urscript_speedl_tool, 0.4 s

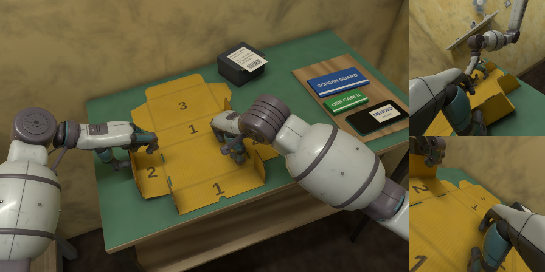R -5 709 535, -3 100 1, -49 -2 87, 29, tips 24 24 133, 25 92 135, 8 55 93. L -229 632 465, 30 95 11, -90 32 -31, 29, tips 24 -24 133, 24 -92 135, 8 -54 93. Base. Camera 710, -8 77 64, 99 10 0

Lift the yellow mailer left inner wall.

speedl(in_tool([0.000, 0.000, 0.000, 0.00, 0.00, 0.00]), a=5) # right
rq_move(177) # right
set_thumb([0.000, 0.000, 0.000]) # right
set_index([-0.002, 0.002, 0.002]) # right
set_middle([0.000, 0.000, 0.000]) # right
speedl(in_tool([-0.003, 0.036, 0.001, 0.06, -0.01, 0.00]), a=5) # left
rq_move(194) # left
set_thumb([0.003, 0.003, 0.001]) # left
set_index([0.000, 0.000, 0.000]) # left
set_middle([0.000, 0.000, 0.000]) # left
set_base([0.000, 0.000, 0.000])
